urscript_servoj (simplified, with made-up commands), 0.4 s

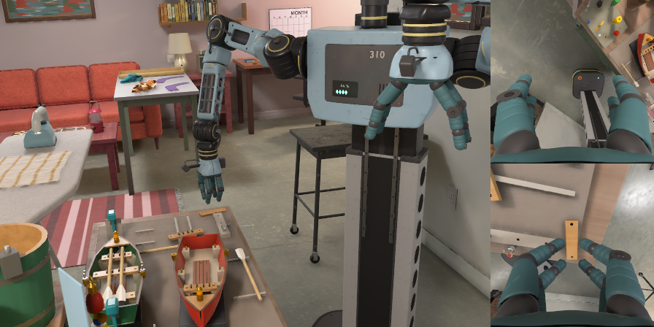R joints 51 118 -122 117 -111 23 -48, 90 -503 71, 0 0 -100, -57 -82 0, 20, tips 19 -18 131, 19 18 131, -19 17 131, -19 -17 131. L joints 126 41 -111 84 -65 97 -51, 509 225 470, 0 0 -100, 0 -100 0, 112, tips 19 66 131, 19 -66 131, -19 -66 131, -19 66 131. Torso joints 698. Base. Camera 1258 401 678, -79 -52 -32, -54 84 -4
right: servoj([0.8940, 2.0572, -2.1331, 2.0422, -1.9370, 0.4022, -0.8407])
right: rq_move(210)
right: set_thumb([0.019, -0.018, 0.131])
right: set_index([0.019, 0.018, 0.131])
right: set_middle([-0.019, 0.017, 0.131])
right: set_ring([-0.019, -0.017, 0.131])
left: servoj([2.1910, 0.7175, -1.9312, 1.4583, -1.1258, 1.6903, -0.8879])
left: rq_move(0)
left: set_thumb([0.019, 0.066, 0.131])
left: set_index([0.019, -0.066, 0.131])
left: set_middle([-0.019, -0.066, 0.131])
left: set_ring([-0.019, 0.066, 0.131])
set_torso([0.698])
set_base([0.000, 0.000, 0.0000])

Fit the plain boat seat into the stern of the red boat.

right: servoj([0.9191, 2.0105, -2.1808, 2.0063, -1.9855, 0.3774, -0.7851])
right: set_thumb([0.019, -0.018, 0.132])
right: set_middle([-0.019, 0.018, 0.131])
left: servoj([2.1903, 0.7162, -1.9312, 1.4563, -1.1256, 1.6905, -0.8885])
set_base([0.000, 0.000, 0.0001])
